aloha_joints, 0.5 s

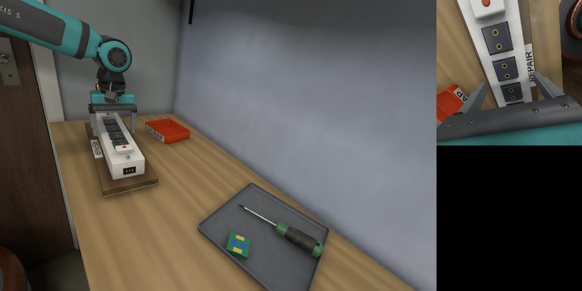R joints -22 -4 112 0 72 -79, 560 205 86, 0 0 -100, -98 -20 0, 96. Camera 584 -435 389, 43 78 -45, 90 -39 19
[-0.390, -0.074, 1.955, 0.001, 1.257, -1.384, 0.87]

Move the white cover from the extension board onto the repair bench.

[-0.389, -0.073, 1.958, 0.001, 1.255, -1.385, 0.68]
